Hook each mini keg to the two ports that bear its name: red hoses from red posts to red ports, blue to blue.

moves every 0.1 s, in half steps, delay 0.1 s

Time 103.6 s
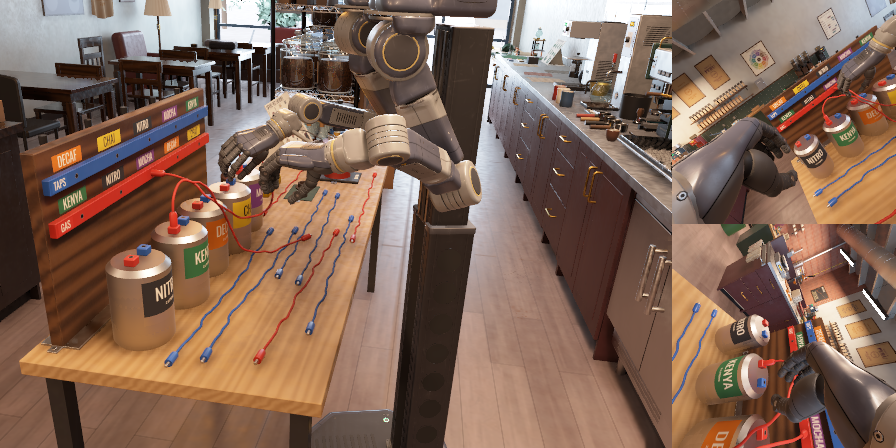C522 R444603584448585508448475418027t515526624i521567625m504568625r488568621l472570609e545588641 L479583499459588526582547469027t515474625i521433625m504432625r488432621l472430609e564587526

R520478560480506480500
R520472568480510482500
R523470574480512484500
R525466574479512488500
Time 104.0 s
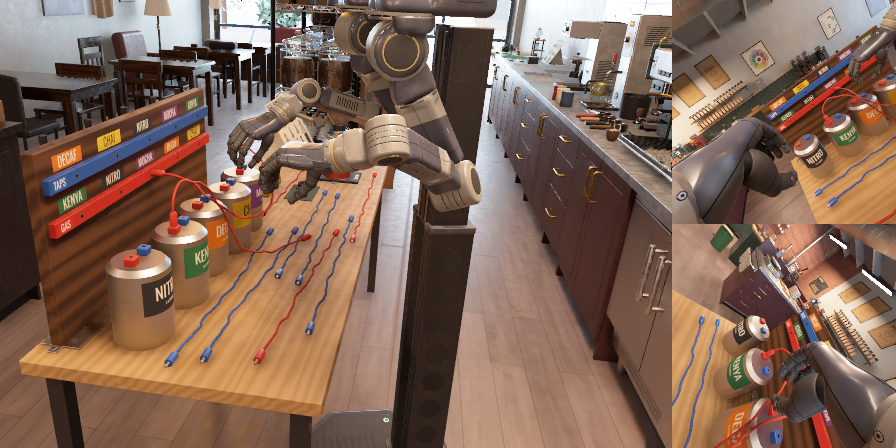C522 R448598597461592497441472425027t515526624i521567625m504568625r488568621l472570609e550585640 L479583499459588526582547469027t515474625i521433625m504432625r488432621l472430609e564587526

R525466574479512492500
R523468576479512494500
R523468576477510494500
R523470578475508494500e490512479
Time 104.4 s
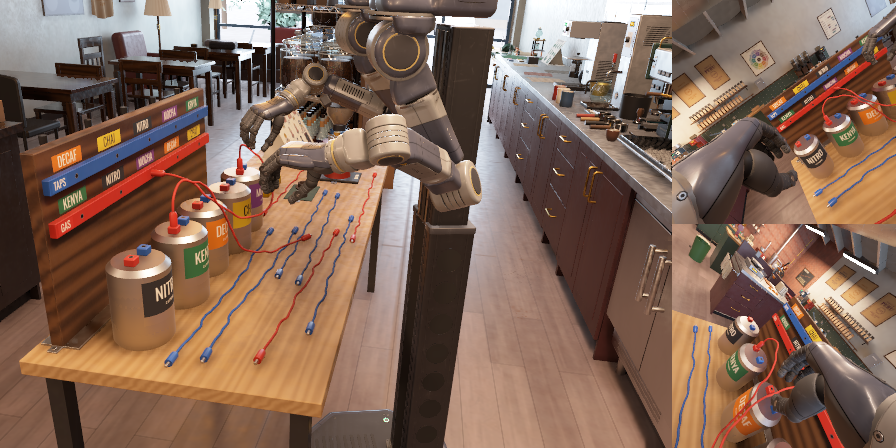C522 R454590613467593485432465435027t515526624i521567625m504568625r488568621l472570609e556583634 L479583499459588526582547469027t515474625i521433625m504432625r488432621l472430609e564587526

R523472580476508496500e478516484
R523478572476506498500e471520487
R521482558478504500500
R513490531488502499500
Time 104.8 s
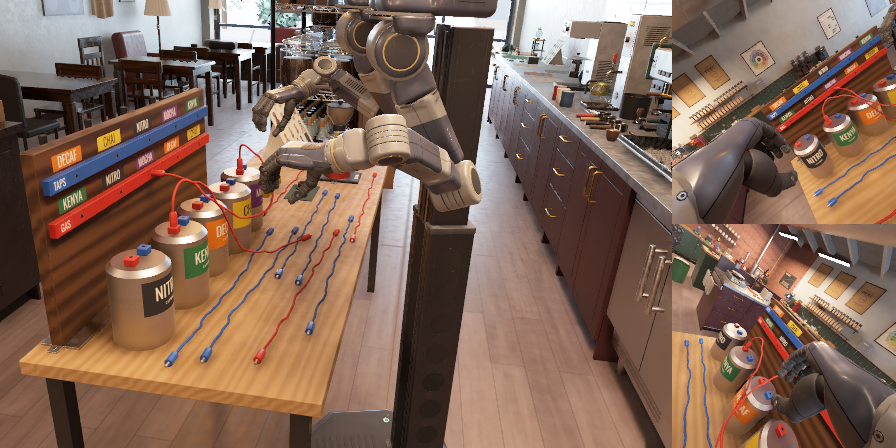C522 R459584630467590470428456447027t515526624i521567625m504568625r488568621l472570609e552586630 L479583499459588526582547469027t515474625i521433625m504432625r488432621l472430609e564587526

R503498508496500498500
hold
hold
hold
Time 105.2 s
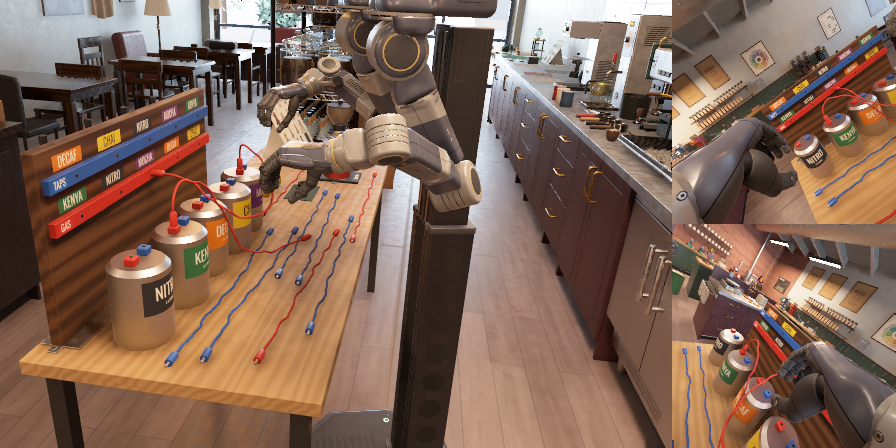C522 R461583634467588465427453450027t515526624i521567625m504568625r488568621l472570609e550587630 L479583499459588525582547469027t515474625i521433625m504432625r488432621l472430609e563587526

hold
R498502500
hold
R500502498
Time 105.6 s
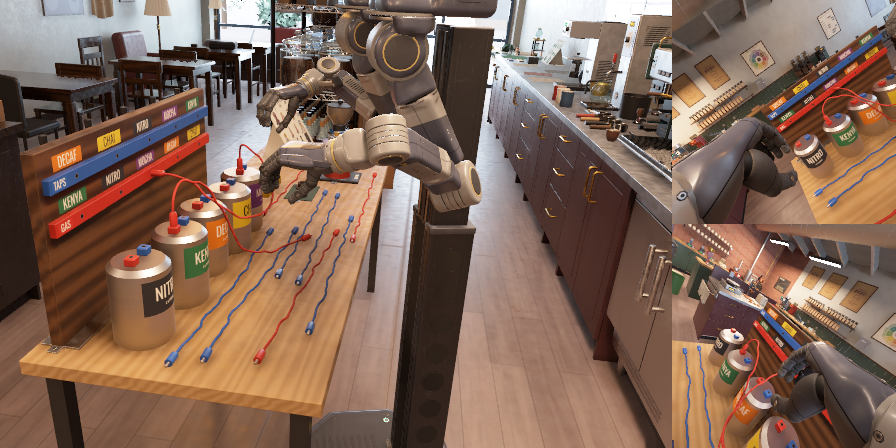C522 R461583634467588465427453450027t515526624i521567625m504568625r488568621l472570609e549587630 L479583499459588525582547469027t515474625i521433625m504432625r488432621l472430609e563587526

hold
hold
hold
B499497498
B495489492
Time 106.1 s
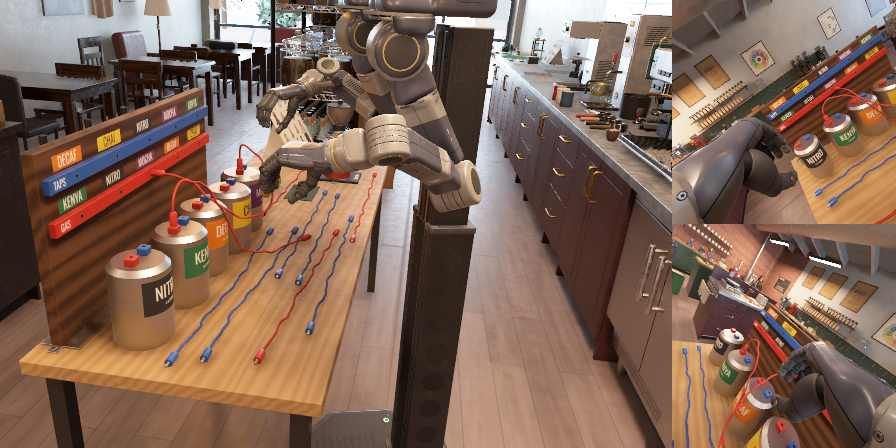C522 R461583633467588465427453450027t515526624i521567625m504568625r488568621l472570609e550587630 L479583499459588525582547469027t515474625i521433625m504432625r488432621l472430609e563587526

B490477484
B486466477
B482457470
B478450465
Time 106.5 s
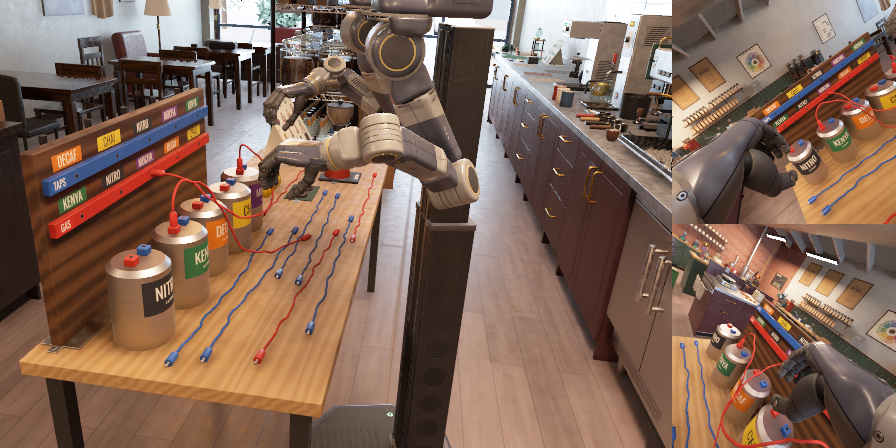C522 R466583645466588467425454453027t515526624i521567625m504568625r488568621l472570609e555587639 L478584510461588528581547466027t515474625i521433625m504432625r488432621l472430609e564586535

B475445462
B475444461
B476445461
R502498496 B477448463
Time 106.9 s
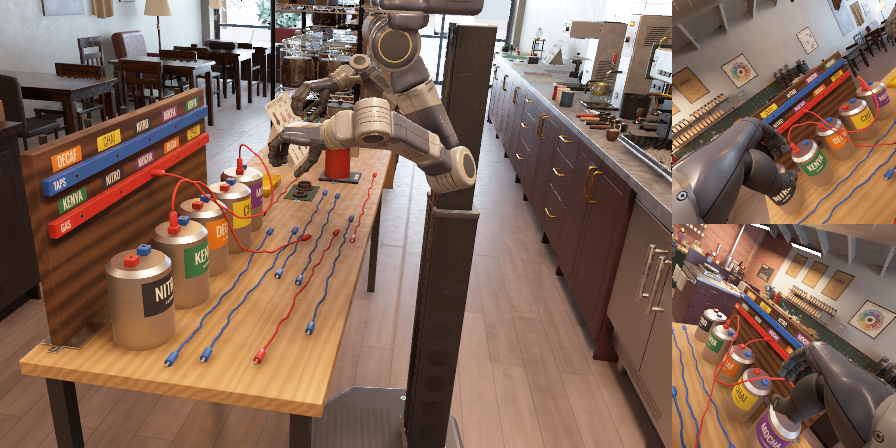C522 R483583680462588471420453462027t515526624i521567625m504568625r488568621l472570609e570587662 L480583545464588532576547456027t515474625i521433625m504432625r488432621l472430609e568587557

B479454467
B483462473
B488472480
B493483488
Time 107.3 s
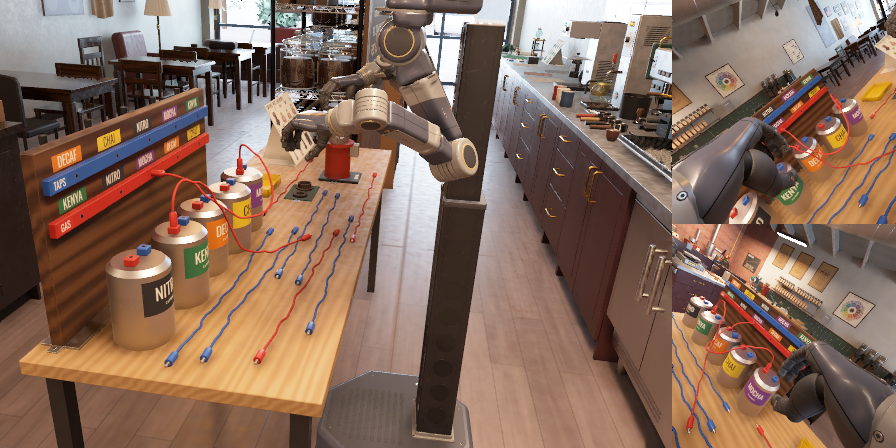C522 R502583708459588474417453471027t515526624i521567625m504568625r488568621l472570609e586587680 L485583574467588535571547448027t515474625i521433625m504432625r488432621l472430609e573587577

B497494496
hold
hold
hold
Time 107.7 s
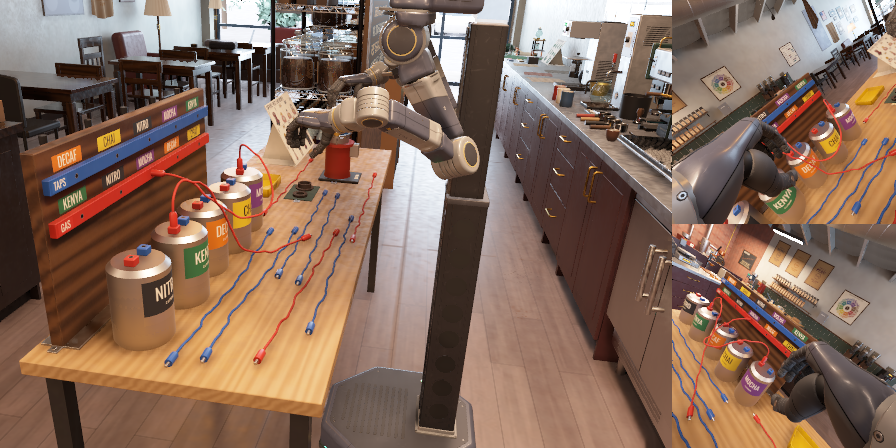C522 R506583713459588476416453473027t515526624i521567625m504568625r488568621l472570609e590587684 L486583579468588536570547447027t515474625i521433625m504432625r488432621l472430609e574587580

hold
hold
hold
hold
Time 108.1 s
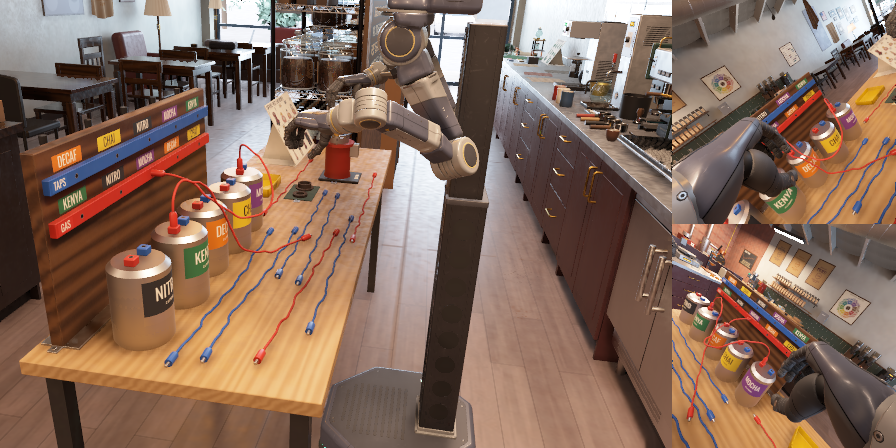C522 R505583712459588476416453472027t515526624i521567625m504568625r488568621l472570609e590587684 L485583578468588536570547447027t515474625i521433625m504432625r488432621l472430609e574587580

hold
L498506504500502498500t500498500m500501500l500501500
L493530539493512485500t500496499i500501500r500503500l500502500
L489554577487522469500t501488497i500505499m501503499
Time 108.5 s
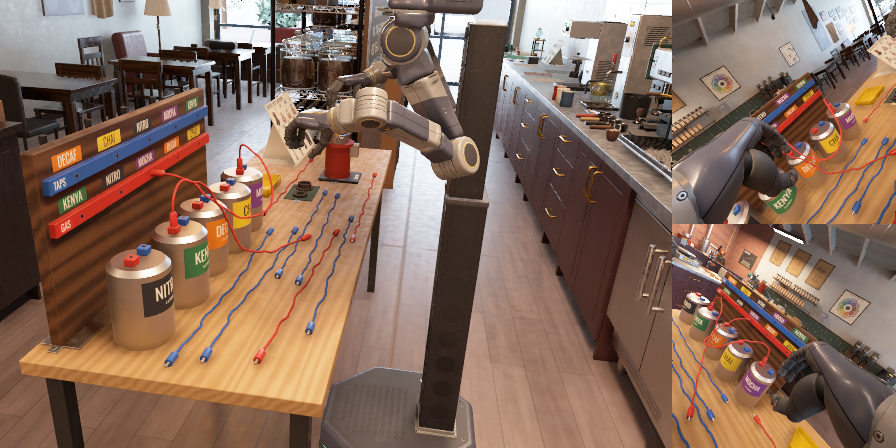C522 R505583712459588476416453472027t515526624i521567625m504568625r488568621l472570609e590587684 L485584579469588536570547447026t515473625i521433625m504432625r488432621l472431609e574587580

L487566598485522465500t500497499i500501500m500501500
L485570602487518469500t500491498i500504499m500503499
L483570604489512473500t499502501i500499500m500501500
L485570604492506477500t500495499i500504499m500502499
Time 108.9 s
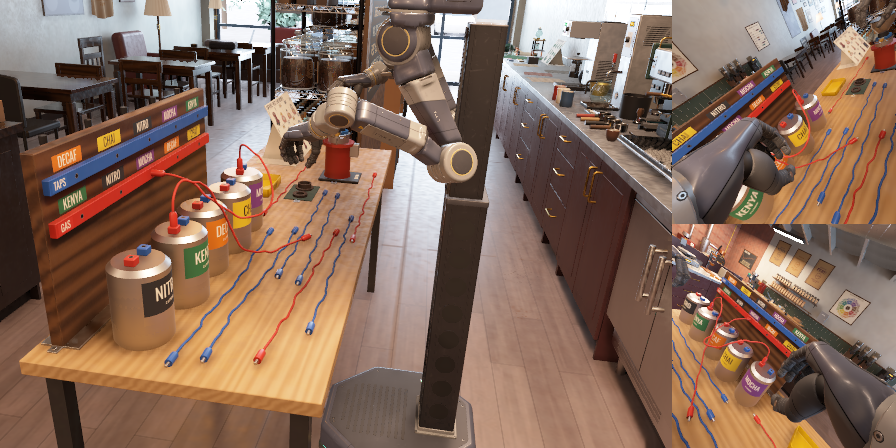C522 R505583712459588476416453472027t515526624i521567625m504568625r488568621l472570609e590587684 L484598598497595530569524432016t516466623i521436625m504435625r488435621l472432609e570588572

L487570602494500482500t499507502i500499501m500500501
L489572601497494486500
L491574601499490490500
L493576599499490494500t500503500
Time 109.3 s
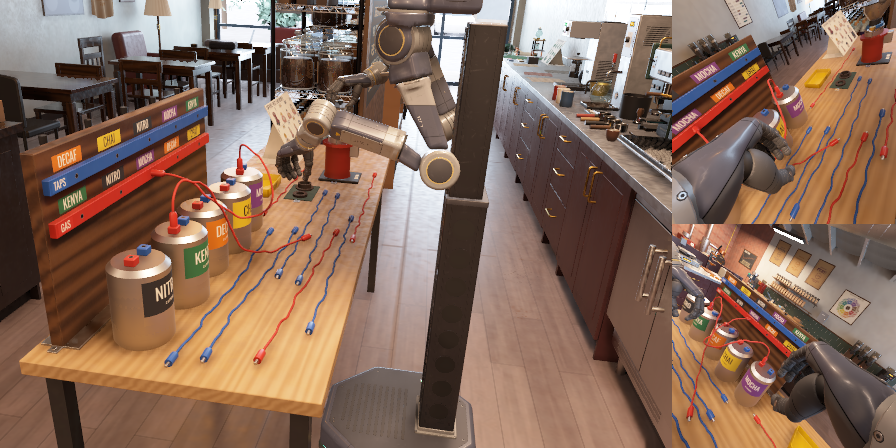C522 R505583712459588476416453472027t515526624i521567625m504568625r488568621l472570609e590587684 L481615621512596525571509430018t515468624i521436625m504435625r488435621l472432609e562590569

L497578597500490496500
L499578597500490498500
L501580594498492500500
L505582594494494503500
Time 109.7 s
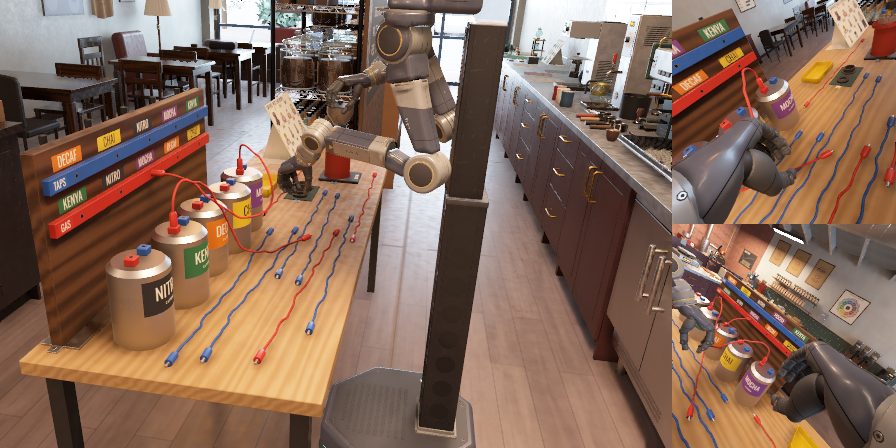C522 R505583712459588476416453472027t515526624i521567625m504568625r488568621l472570609e590587684 L480630640515596524575505435021t515471624i521436625m504435626r488435621l472432609e556592570

L504588588492494505500
L503594576493494507500
L505598552493492511500
L504594526495492512500
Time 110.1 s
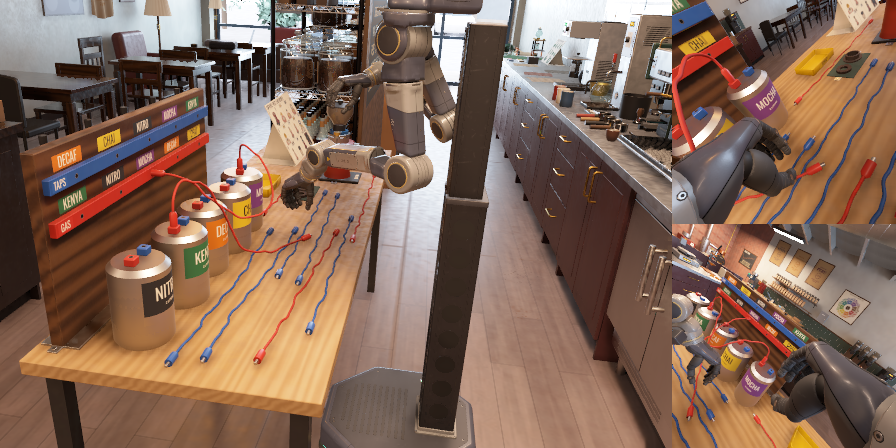C522 R505583712459588476416453472027t515526624i521567625m504568625r488568621l472570609e590587684 L481649661512597520578503437021t515471624i521436625m504435626r488435621l472432609e546595577

L505570508497494508500
L504544500499494506500
L502520496
hold
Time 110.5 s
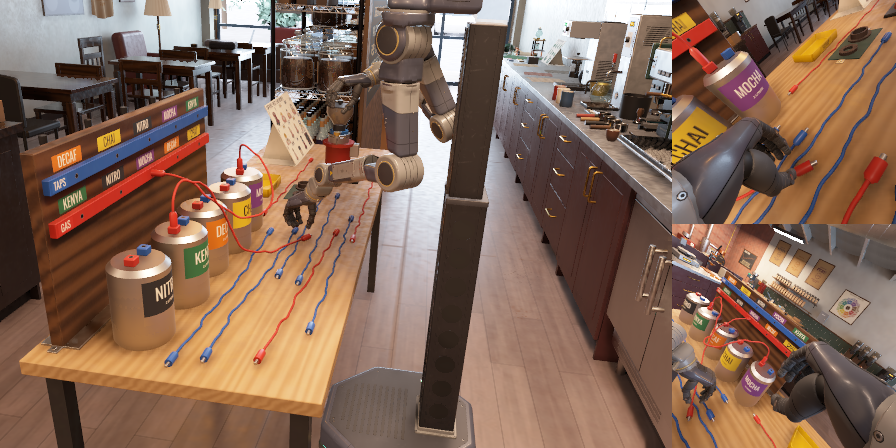C522 R505583712459588476416453472027t515526624i521567625m504568625r488568621l472570609e590587684 L481667666504599516581507441021t515471624i521436625m504435626r488435621l472432609e542596580

L500500498
hold
L500502500m500501500r500501500l500502500
L504516502498504500500t501495499i500503499m500502499
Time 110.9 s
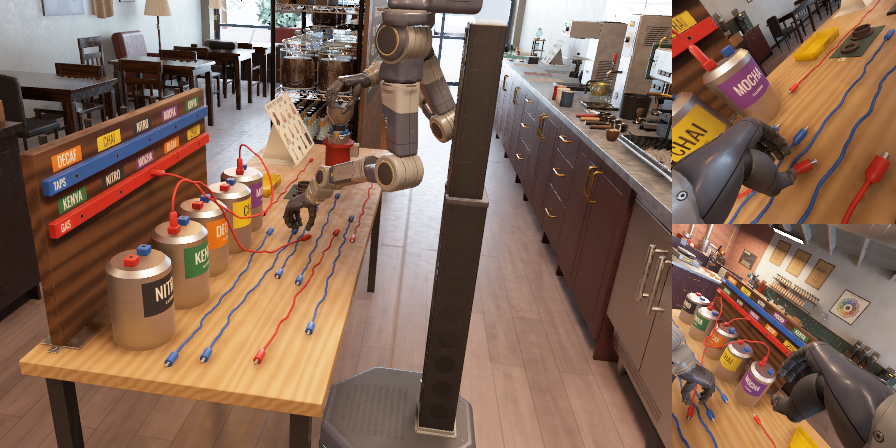C522 R505583712459588476416453472027t515526624i521567625m504568625r488568621l472570609e590587684 L481668666503599516581507442021t515471624i521436625m504435626r488435621l472432609e542596580

L508530503498508500500t501500500i500501500m500501500
L506530503t501496499i500502499m500502499
L502526500t501492498i500504499m500503499
L500520498t501489497i500505499
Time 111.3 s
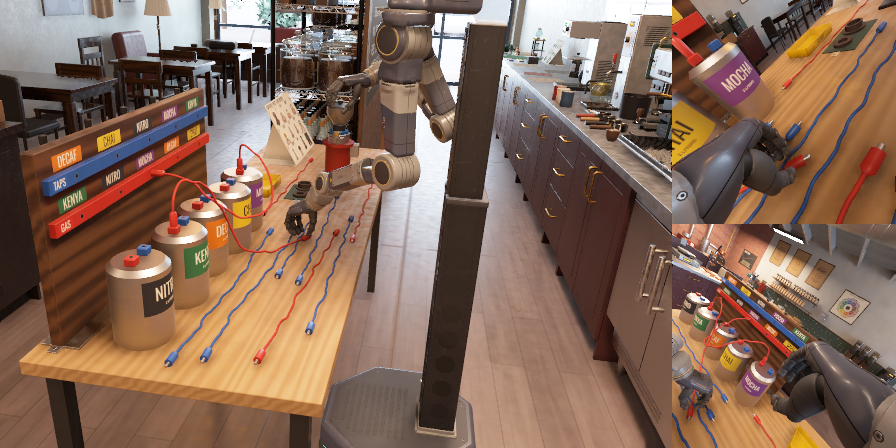C522 R505583712459588476416453472027t515526624i521567625m504568625r488568621l472570609e590587684 L482674667504599515579506439017t515469624i521437625m504437625r488436621l472434609e540596581

L502516498
L509512493t499508502i500496501m500497501
L515512487t498511503i500495501m500497501
L513516489t498512503i500495501m500497501
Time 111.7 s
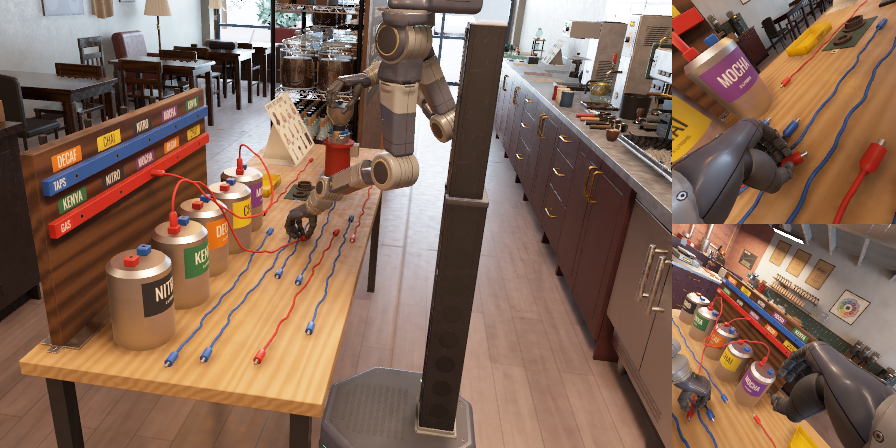C522 R505583712459588476416453472027t515526624i521567625m504568625r488568621l472570609e590587684 L483677667503599516579507439012t516464623i521439625m504438625r488436621l472434609e539596582

L511518491t500500501i500497501r500504500l500504500
L509516491t500495500l500505500
Lm500499500r500505500l500505500
Lt500495500r500503500l500505500
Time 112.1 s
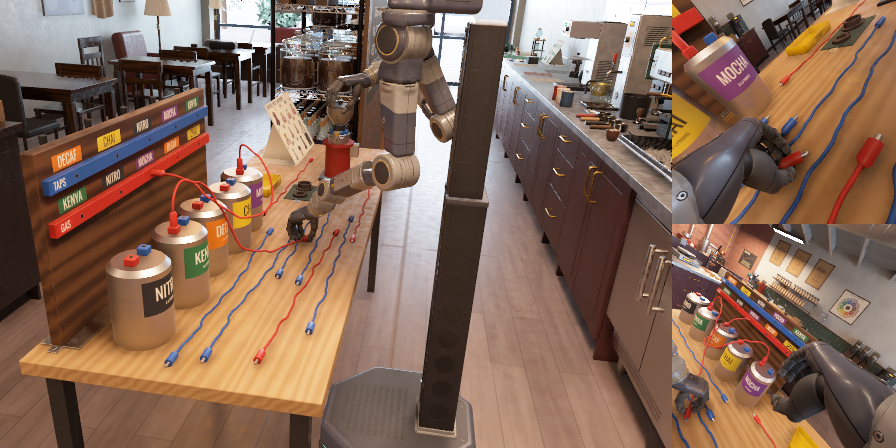C522 R505583712459588476416453472027t515526624i521567625m504568625r488568621l472570609e590587684 L483678666503599516579508439019t515469624i521434626m504436625r488437622l472437609e540596582

Lt500496500r500501500l500505500
Lt500496500l500505500
Lt501495498i500505499m500501500r500502499l500497500
Lt502484494i500511497m500504499r500503499
